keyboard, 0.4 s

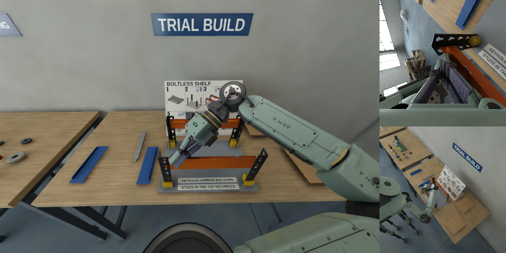R -44 318 230, -67 63 -39, 53 78 34, 0. Base. Head -2 40. Camera 507, 0 64 77, 100 0 0

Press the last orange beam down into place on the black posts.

> a1 r10
